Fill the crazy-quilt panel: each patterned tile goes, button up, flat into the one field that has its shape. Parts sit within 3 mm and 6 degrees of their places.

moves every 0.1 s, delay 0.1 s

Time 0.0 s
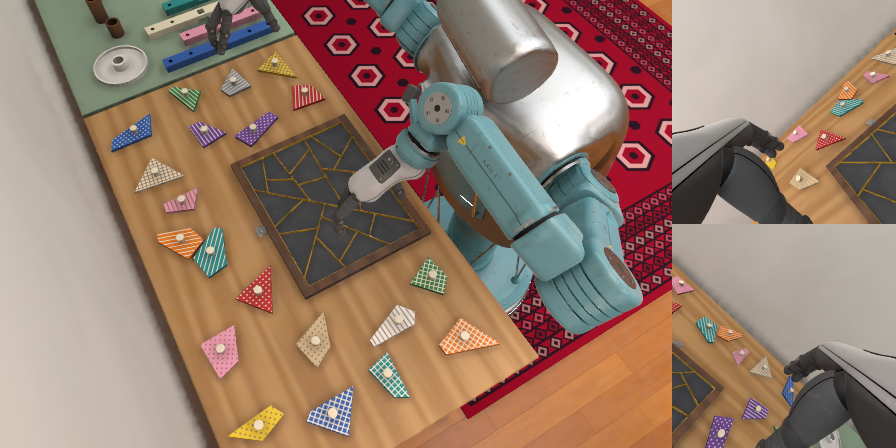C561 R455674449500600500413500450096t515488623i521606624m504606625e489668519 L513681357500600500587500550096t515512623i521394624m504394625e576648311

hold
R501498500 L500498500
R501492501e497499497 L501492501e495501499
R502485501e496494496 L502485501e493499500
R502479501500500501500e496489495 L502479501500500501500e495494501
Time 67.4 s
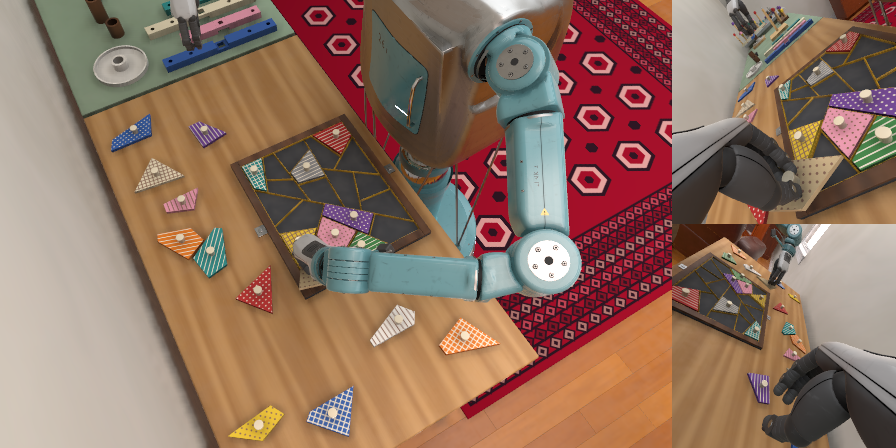C561 R418702480500600500509500400025t515527624i521567625m504566625e458659558 L489728357500600499557500418006t515463625i522440626m504444625e568677330

L500500566500544499500
L500500565500544499500
L500501565501543499500
L500502563501541500500
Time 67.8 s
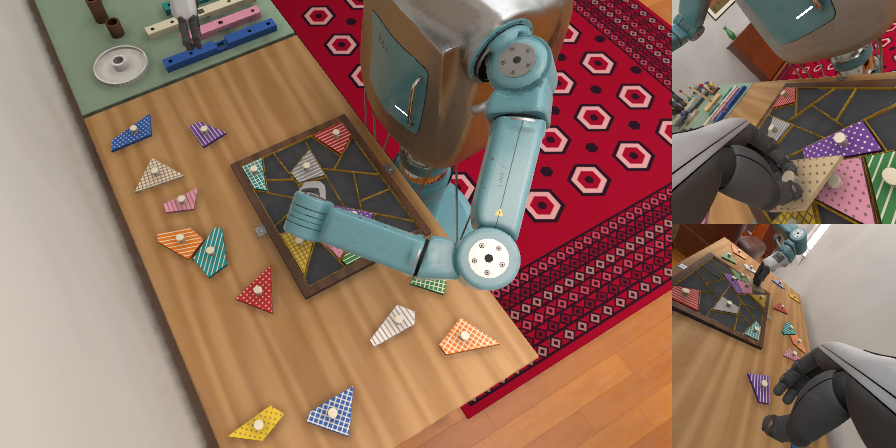C561 R418702480500600500509500400025t515527624i521567625m504566625e458659558 L488729385500600499497499400006t515463625i522440626m504444625e547682337

L500507552500534500500
L501515536500524500500
L501519520500513500500
L501518508500505500500
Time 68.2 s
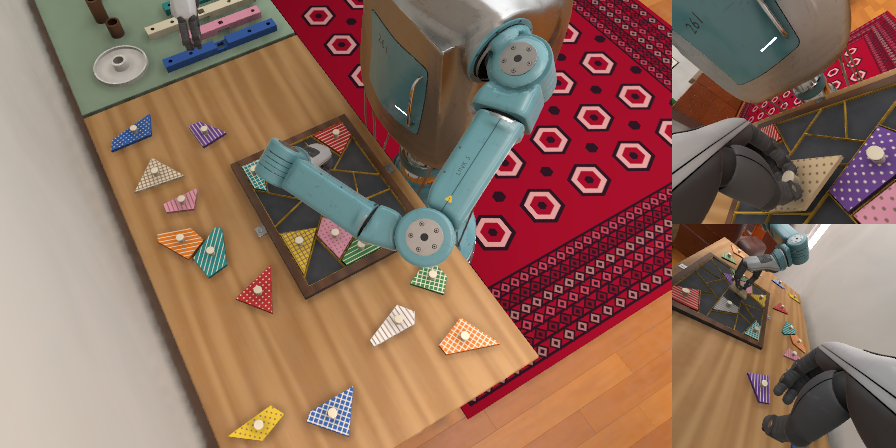C561 R418702480500600500509500400025t515527624i521567625m504566625e458659558 L488732403500600500457500410006t515463625i522440626m504444625e534685346

L500512502
L500506500e500499500
hold
hold
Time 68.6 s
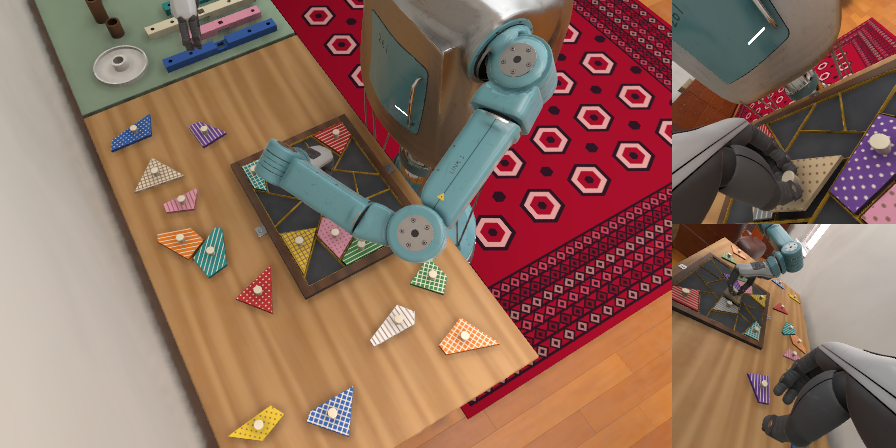C561 R418702480500600500509500400025t515527624i521567625m504566625e458659558 L488737405500600500453500412006t515463625i522440626m504444625e533687348

hold
L498501499501498500500
L497503498501497500500
L498507498500497500500
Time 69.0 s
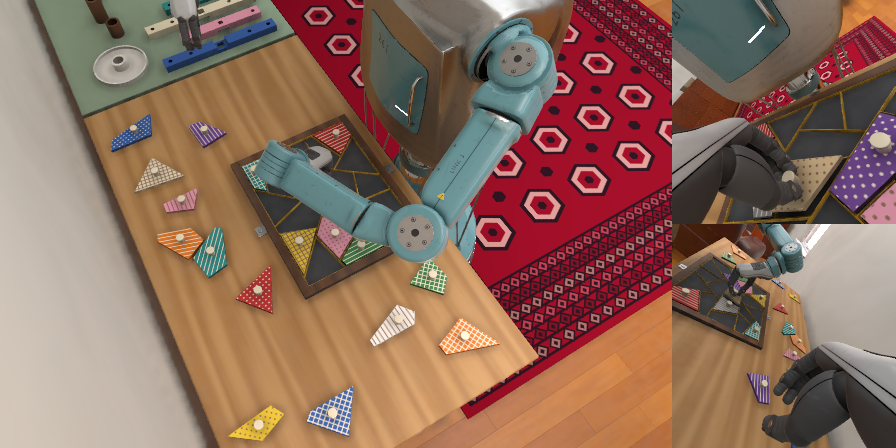C561 R418702480500600500509500400025t515527624i521567625m504566625e458659558 L488737405500600500454500411006t515463625i522440626m504444625e533687348

L499509499
L500507500
hold
L500501500
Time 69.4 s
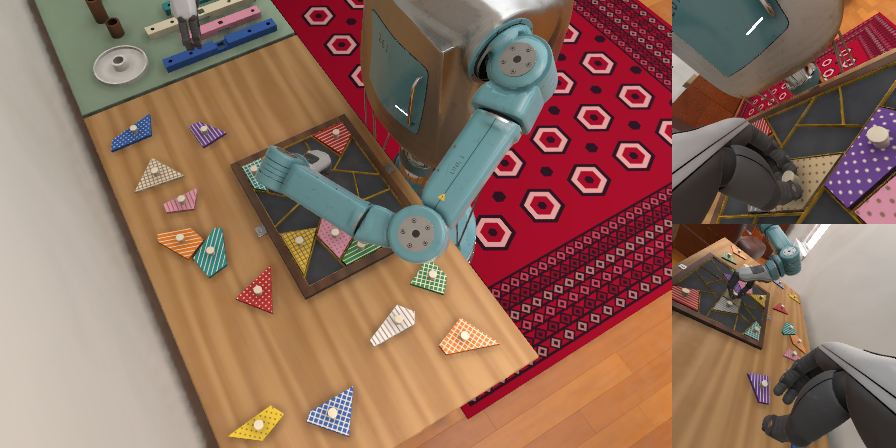C561 R418702480500600500509500400025t515527624i521567625m504566625e458659558 L487740405500600500456500410007t515463625i522440626m504444625e533688348

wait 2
Lt500497499i500503499
L500500500t500501500i500501500
Li500499500m500499500
Lt500502500i500498500m500498500
Lt500502500i500497500m500497500
L500499500t500503500i500497500m500496500
L500496500t500510500i500492500m500491500
L500492498500499500500i499495499
L500486489500495500500t500506499i499498499
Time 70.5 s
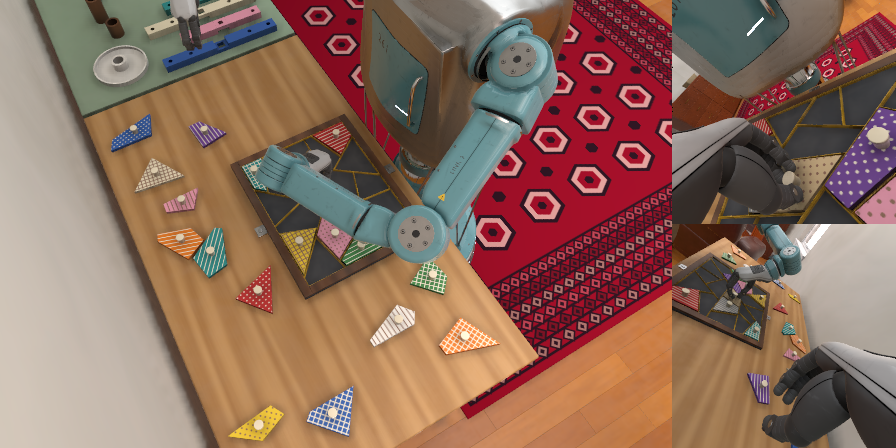C561 R418702480500600500509500400025t515527624i521567625m504566625e458659558 L487739405500600500456500410016t515468625i522434626m504439625e533688348

L501480477500490500500i499502500
L503478459500482500500
L504481442500474500500
L505485432500469500500
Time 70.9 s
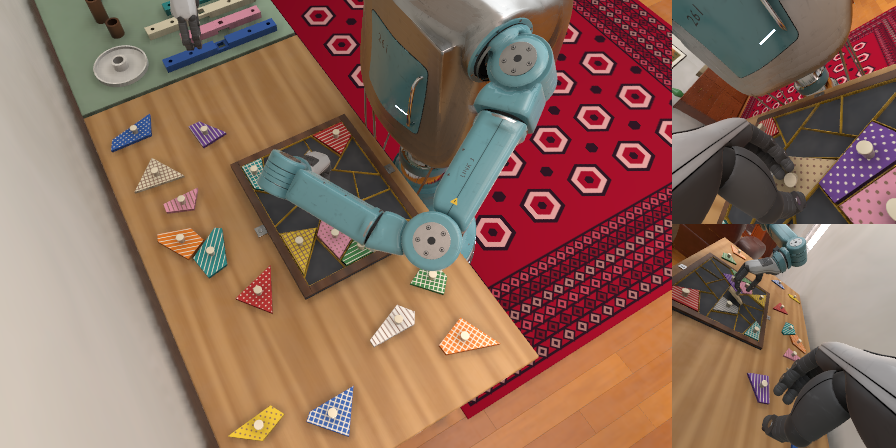C561 R418702480500600500509500400025t515527624i521567625m504566625e458659558 L488732395500600500469500405026t515474624i521433625m504432626e540684342

L505488430500468499500t500499500e548482475
L505491430500468499500e545481481
L504493429500468500500
L505496429500468500500
